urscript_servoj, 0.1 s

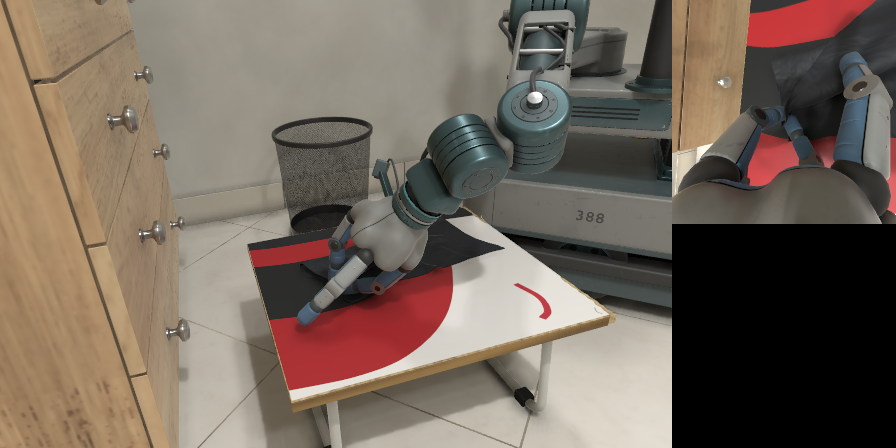R joints -68 -27 88 40 57 40 -127, 304 641 235, 64 0 -76, -76 0 -64, 0, tips 0 -6 160, 97 0 156, 0 12 160, -97 0 156. Torso joints 79. Camera 13 1151 609, 45 -78 -44, -88 -47 -6
servoj([-1.1901, -0.4799, 1.5385, 0.6977, 0.9916, 0.6981, -2.2180])
rq_move(255)
set_thumb([0.000, -0.006, 0.160])
set_index([0.097, 0.000, 0.156])
set_middle([0.000, 0.012, 0.160])
set_ring([-0.097, 0.000, 0.156])
set_torso([0.079])

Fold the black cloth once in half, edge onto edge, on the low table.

servoj([-1.2195, -0.4438, 1.5474, 0.6756, 0.9970, 0.7016, -2.2355])
set_thumb([0.000, 0.006, 0.153])
set_index([0.097, 0.000, 0.155])
set_middle([0.000, -0.007, 0.150])
set_ring([-0.098, 0.000, 0.156])
